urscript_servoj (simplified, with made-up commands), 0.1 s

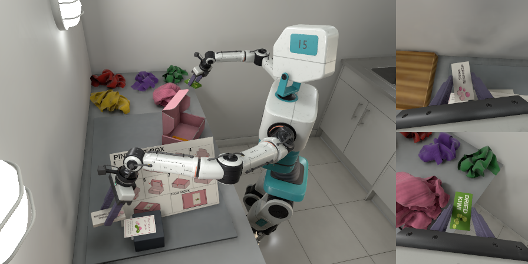R joints 101 50 -106 74 75 -66 54, 660 -431 978, 45 -22 -87, -44 -90 0, 55. L joints 118 63 -122 50 90 -69 32, 560 694 1047, 33 33 -89, 71 -70 0, 54. Torso joints 366. Base. Camera 96 1170 1932, 24 -74 -63, -94 -35 6
right: servoj([1.7686, 0.8809, -1.8560, 1.2877, 1.3119, -1.1453, 0.9491])
right: rq_move(145)
left: servoj([2.0670, 1.0941, -2.1358, 0.8743, 1.5680, -1.2075, 0.5554])
left: rq_move(147)
set_torso([0.366])
set_base([0.000, 0.000, 0.0000])

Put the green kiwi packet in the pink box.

right: servoj([1.8233, 0.9398, -1.8571, 1.5100, 1.2831, -1.2017, 1.0305])
right: rq_move(148)
left: servoj([2.2281, 1.1485, -2.1551, 1.0544, 1.5086, -1.3203, 0.6079])
left: rq_move(150)
set_base([0.000, 0.000, 0.0004])
